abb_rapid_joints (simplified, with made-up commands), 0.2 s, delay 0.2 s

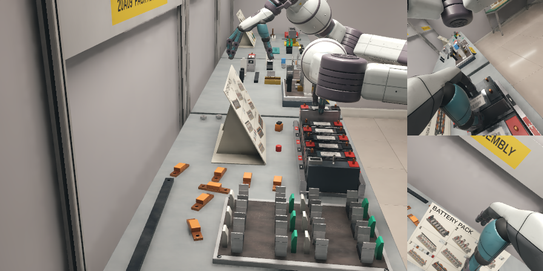R joints 117 55 -57 102 -111 93 -141, 781 -311 333, 0 0 -100, 100 0 0, 119, tips 21 -14 152, 30 130 154, 6 130 155. L joints 126 3 -93 101 91 -49 6, 508 -359 126, 0 0 -100, 6 100 0, 46, tips 22 -25 153, 30 -91 155, 6 -92 155. Torso joints 394. Base. Camera 814 1405 660, 8 -93 -35, -100 -8 0
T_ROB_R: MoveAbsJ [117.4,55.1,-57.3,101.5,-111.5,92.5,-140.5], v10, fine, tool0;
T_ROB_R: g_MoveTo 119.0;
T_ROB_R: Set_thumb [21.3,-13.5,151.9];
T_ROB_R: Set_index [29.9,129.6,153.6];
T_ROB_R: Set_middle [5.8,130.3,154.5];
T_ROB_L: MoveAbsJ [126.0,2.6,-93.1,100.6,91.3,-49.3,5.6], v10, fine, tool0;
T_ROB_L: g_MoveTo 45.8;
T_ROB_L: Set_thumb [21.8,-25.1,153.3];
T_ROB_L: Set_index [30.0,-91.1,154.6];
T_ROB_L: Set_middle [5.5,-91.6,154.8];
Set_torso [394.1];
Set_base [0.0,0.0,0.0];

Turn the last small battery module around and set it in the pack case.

T_ROB_R: MoveAbsJ [116.5,55.4,-57.6,101.9,-111.7,91.9,-140.3], v20, fine, tool0;
T_ROB_R: Set_thumb [21.3,-13.4,152.0];
T_ROB_R: Set_index [30.0,129.5,153.6];
T_ROB_R: Set_middle [5.7,130.2,154.5];
T_ROB_L: MoveAbsJ [123.9,3.0,-94.8,101.7,88.3,-47.0,6.1], v80, fine, tool0;
T_ROB_L: g_MoveTo 31.3;
T_ROB_L: Set_thumb [24.6,-56.1,145.2];
T_ROB_L: Set_index [29.6,-70.2,149.6];
T_ROB_L: Set_middle [6.0,-80.3,151.4];
Set_torso [401.4];
